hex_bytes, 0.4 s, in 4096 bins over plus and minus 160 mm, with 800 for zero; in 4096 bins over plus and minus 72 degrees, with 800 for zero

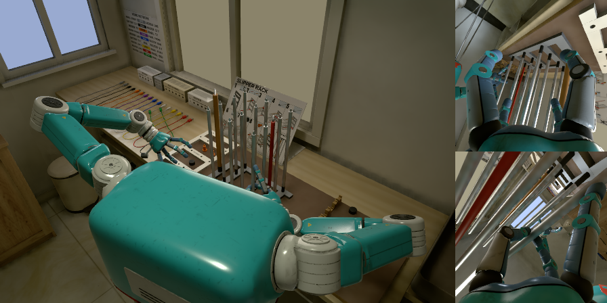R 61 766 801, -49 1 87, -87 1 -49, 5, tips 0 -9 122, 93 0 111, 0 10 123, -98 0 107. L -210 760 963, 71 67 -21, -46 68 58, 114, tips 0 64 124, 64 0 124, 0 -63 124, -64 0 124. Base. Camera 946, -2 61 80, 100 3 0

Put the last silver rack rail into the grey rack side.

86F7FC7F9800800800FFF80080080080080080080080080080080080075F93985E890947BCC4938007A58007488008008008AA8018B0800801800800800
